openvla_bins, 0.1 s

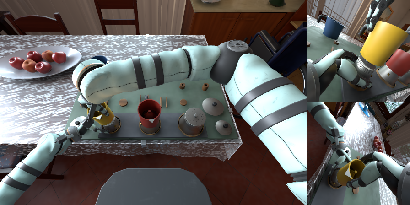R -191 28 453, 12 51 85, -90 -30 31, 59, tips 13 4 105, 18 76 106, 3 76 105. L -187 81 545, 98 10 18, 1 85 -53, 71, tips 13 2 105, 18 -81 106, 3 -81 105. Head 0 49. Camera 1320, 0 -52 -85

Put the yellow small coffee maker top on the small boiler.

127 129 130 128 128 128 139 128 128 128 128 128 128 128 128 128 128 128 128 128 128 128 225 128 128 128 128 128 128 128 128 128 128 128
